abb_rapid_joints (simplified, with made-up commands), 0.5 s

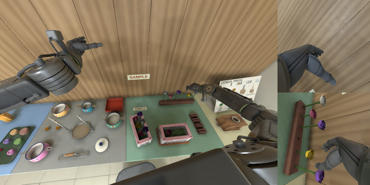R joints 19 71 -35 70 95 -23 -69, 529 -577 158, 33 -44 -83, 81 59 2, 46, tips 13 10 104, 20 69 105, 5 69 105, -8 34 55, -17 33 50. L joints 88 45 -72 132 15 -78 165, 540 61 591, 67 -74 -4, -74 -67 1, 81, tips 13 10 103, 18 -89 104, 3 -90 105, -11 -90 102, -24 -88 86. Torso joints 857. Base. Camera 130 -21 725, 65 -16 -75, -25 -97 0
T_ROB_R: MoveAbsJ [19.3,71.1,-35.4,70.4,95.0,-22.6,-69.1], v10, fine, tool0;
T_ROB_R: g_MoveTo 46.5;
T_ROB_R: Set_thumb [13.0,9.9,104.4];
T_ROB_R: Set_index [19.9,69.1,105.2];
T_ROB_R: Set_middle [4.8,68.8,105.1];
T_ROB_R: Set_ring [-8.0,34.3,54.9];
T_ROB_R: Set_little [-17.4,32.6,50.0];
T_ROB_L: MoveAbsJ [87.9,45.4,-72.4,132.2,14.5,-77.8,165.5], v10, fine, tool0;
T_ROB_L: g_MoveTo 80.6;
T_ROB_L: Set_thumb [12.7,10.3,103.3];
T_ROB_L: Set_index [17.7,-89.0,104.3];
T_ROB_L: Set_middle [3.4,-89.5,105.3];
T_ROB_L: Set_ring [-10.5,-90.1,102.1];
T_ROB_L: Set_little [-23.6,-87.9,85.7];
Set_torso [857.1];
Set_base [0.0,0.0,0.0];

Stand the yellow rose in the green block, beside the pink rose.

T_ROB_R: MoveAbsJ [19.1,68.7,-35.2,68.0,94.6,-21.6,-71.0], v40, fine, tool0;
T_ROB_R: Set_index [19.8,68.9,105.2];
T_ROB_R: Set_little [-17.2,32.7,50.1];
T_ROB_L: MoveAbsJ [87.9,45.4,-72.4,132.1,14.5,-77.7,165.5], v10, fine, tool0;
Set_base [0.0,-0.1,0.0];
